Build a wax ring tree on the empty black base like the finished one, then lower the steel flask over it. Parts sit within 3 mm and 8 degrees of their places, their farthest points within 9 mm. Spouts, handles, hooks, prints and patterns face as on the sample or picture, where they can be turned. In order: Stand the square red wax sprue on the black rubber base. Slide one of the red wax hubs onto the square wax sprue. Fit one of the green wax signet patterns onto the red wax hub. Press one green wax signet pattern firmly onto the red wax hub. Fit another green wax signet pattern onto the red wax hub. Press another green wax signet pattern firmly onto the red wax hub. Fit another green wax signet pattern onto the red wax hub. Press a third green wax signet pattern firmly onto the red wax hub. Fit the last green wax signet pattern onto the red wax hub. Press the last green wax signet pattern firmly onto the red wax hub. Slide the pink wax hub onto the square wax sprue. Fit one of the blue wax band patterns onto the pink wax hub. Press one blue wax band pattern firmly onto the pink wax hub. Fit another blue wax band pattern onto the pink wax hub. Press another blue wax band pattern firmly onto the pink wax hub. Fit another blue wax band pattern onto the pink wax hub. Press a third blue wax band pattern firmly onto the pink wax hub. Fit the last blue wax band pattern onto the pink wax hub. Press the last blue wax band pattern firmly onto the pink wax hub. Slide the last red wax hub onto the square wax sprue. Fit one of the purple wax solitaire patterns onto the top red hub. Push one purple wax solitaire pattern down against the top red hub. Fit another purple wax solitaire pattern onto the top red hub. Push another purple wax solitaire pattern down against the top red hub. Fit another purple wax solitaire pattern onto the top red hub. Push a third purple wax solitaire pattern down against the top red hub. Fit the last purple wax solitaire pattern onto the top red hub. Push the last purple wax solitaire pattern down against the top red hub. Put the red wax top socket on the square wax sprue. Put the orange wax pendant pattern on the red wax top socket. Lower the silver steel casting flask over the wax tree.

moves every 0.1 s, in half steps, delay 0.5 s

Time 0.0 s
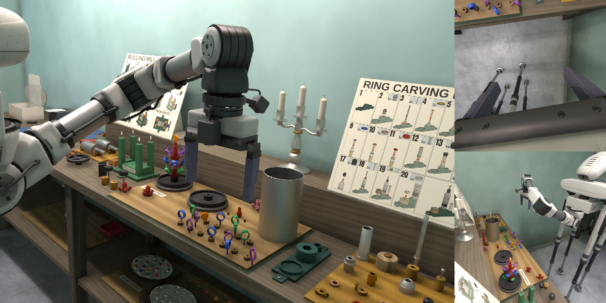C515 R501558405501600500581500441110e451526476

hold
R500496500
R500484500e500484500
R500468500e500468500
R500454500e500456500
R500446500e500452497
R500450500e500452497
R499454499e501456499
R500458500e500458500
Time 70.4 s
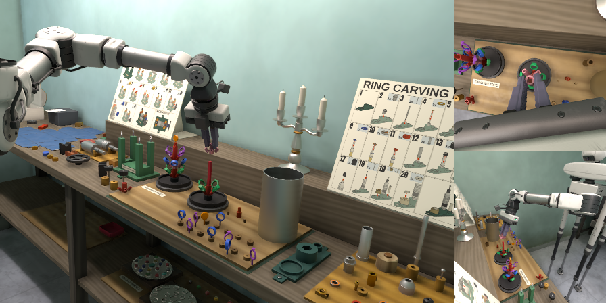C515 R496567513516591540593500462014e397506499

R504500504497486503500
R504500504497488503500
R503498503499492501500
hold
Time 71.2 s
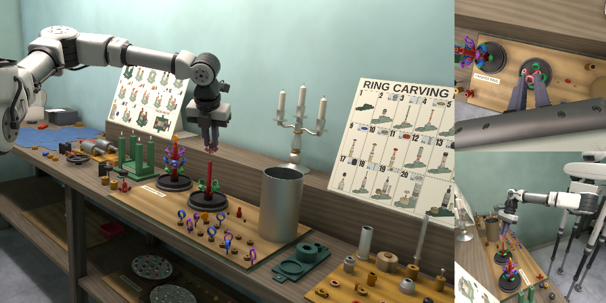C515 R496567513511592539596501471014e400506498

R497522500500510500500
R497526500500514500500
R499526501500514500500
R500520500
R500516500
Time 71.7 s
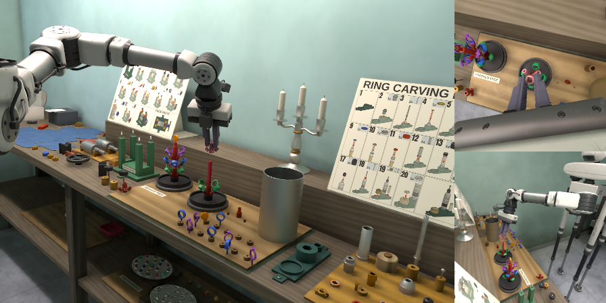C515 R496567514510592539596502472014e400506498

R500510500
R500510500
hold
hold
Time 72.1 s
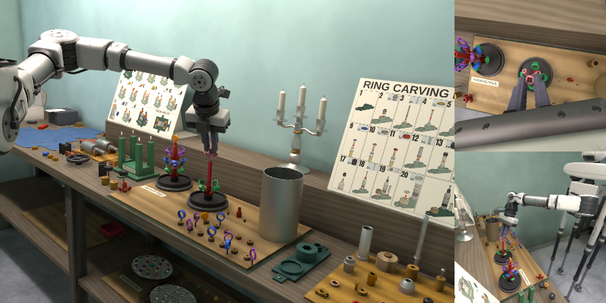C515 R496572514513592538593502464014e398508499

hold
R499492501
R499476501
R500464503
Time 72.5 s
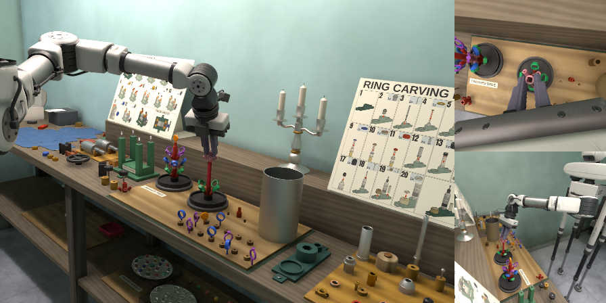C515 R496574514514591538593502463014e398509500

R500466500
R500478500500502500500
hold
R500500500
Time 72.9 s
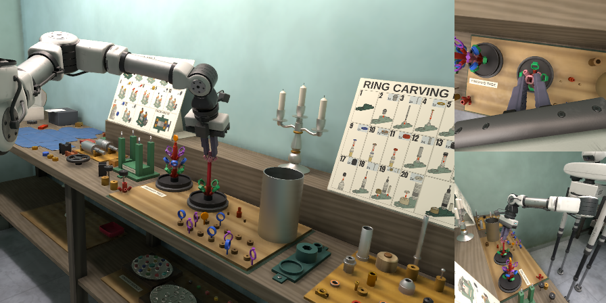C515 R496574513513592538593502463013e398509500

hold
R501500499501498499500
R498500496510490496500e502512504
R498500493521482492500e507518507
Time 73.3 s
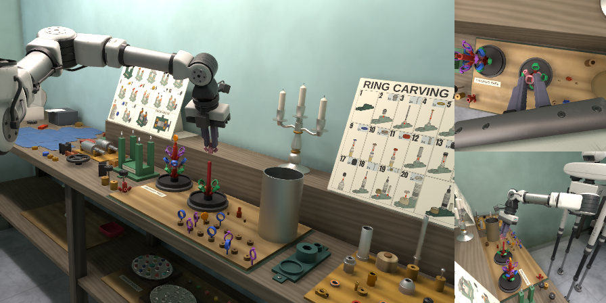C515 R496567514514592538593502462013e398506499

R498502493525480491500
R498500493524482492500
R498500496514490494500
hold
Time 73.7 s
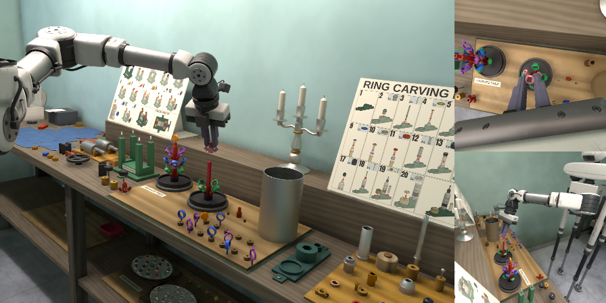C515 R496567514514591539593501463013e398506499

R500500500500500500500
hold
R500502500
R500510500500504500500
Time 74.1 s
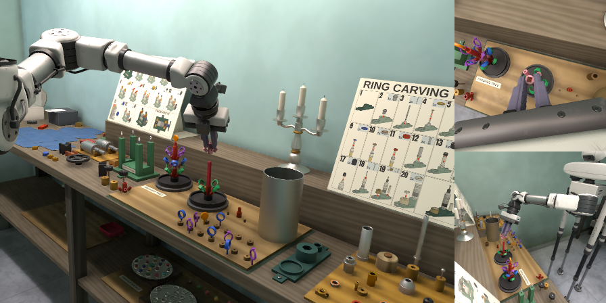C515 R495567512513583555597501476013e399507499

R499520501499510501500
R499526501499512501500
R500526503500512500500
R500520503500508500500
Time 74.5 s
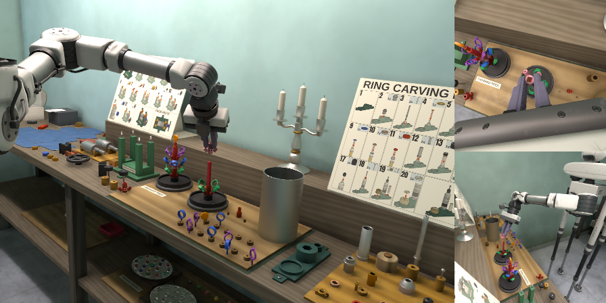C515 R495567512513582555597500476013e400507499

R499514501
R500510500
R500508500
R500506500
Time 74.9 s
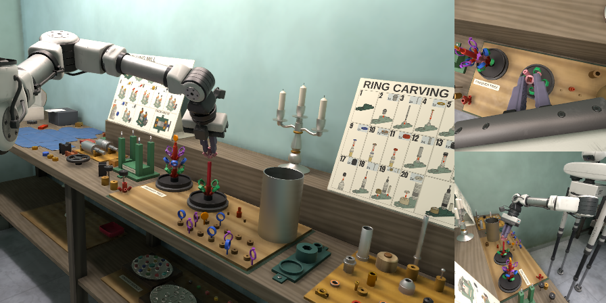C515 R495571512516583554595501470013e398508499

hold
hold
hold
R500514503499500501500
